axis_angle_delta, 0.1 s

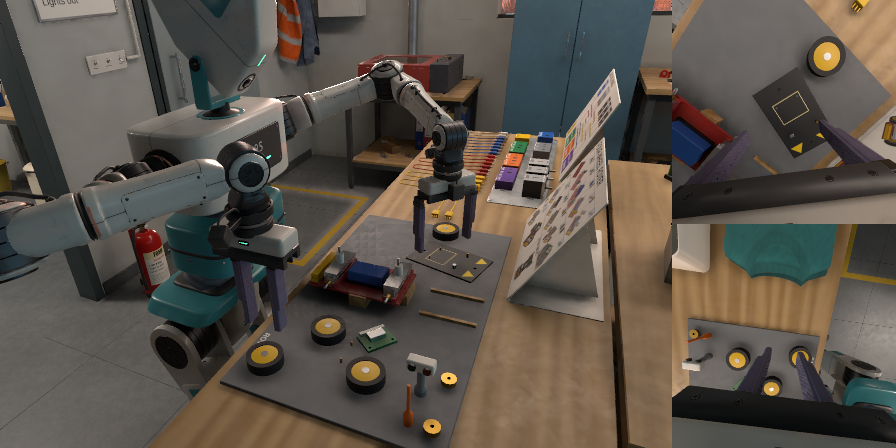R 340 -295 177, 0 0 -100, -100 0 0, 45. L 506 219 83, 0 0 -100, 64 77 -1, 128. Base. Camera 732 -789 658, -41 79 -46, 90 43 -5

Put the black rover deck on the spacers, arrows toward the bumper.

right position: 0.0 0.0 0.0; rotation: -0.95 0.08 0.29 0.2
left position: 0.6 1.6 -1.0; rotation: 0.02 0.00 1.00 14.0
base: 0.0 0.0 0.0
